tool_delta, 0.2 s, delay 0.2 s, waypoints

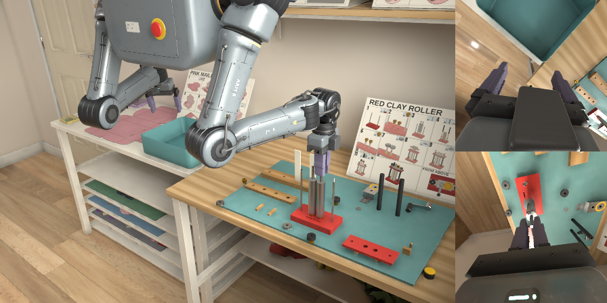R 234 585 1069, 0 100 1, 65 -1 76, 15. L -273 517 1511, 6 97 25, 98 -2 -19, 94. Base. Camera 783, -3 43 90, 100 7 0

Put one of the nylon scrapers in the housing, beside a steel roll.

R512517464501499500500 B500500500
